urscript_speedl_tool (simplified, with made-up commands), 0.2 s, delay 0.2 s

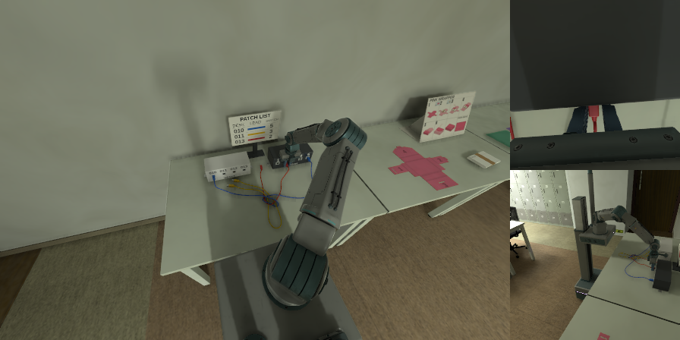R 194 765 705, -3 100 9, 97 1 25, 19. Base. Camera 812, 0 76 65, 100 0 0

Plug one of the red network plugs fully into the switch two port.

speedl(in_tool([0.021, 0.001, 0.002, 0.00, 0.00, 0.00]), a=5)
rq_move(254)
set_base([0.000, 0.000, 0.00])
